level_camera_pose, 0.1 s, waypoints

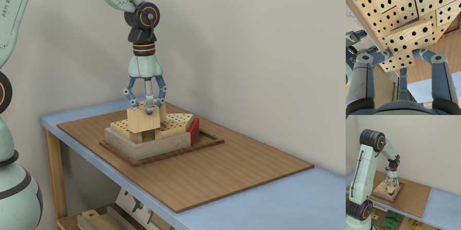R -85 426 1404, 1 100 0, 94 -1 -35, 43, tips 0 -32 146, 25 14 145, -24 13 145. Base. Camera 576, -1 31 95, 100 4 0
R479607601501600500594499465043t500500500i500500500m500500500 B500500500

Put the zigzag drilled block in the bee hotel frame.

R478608601501600500594499465029t500515495i484486492m514490494
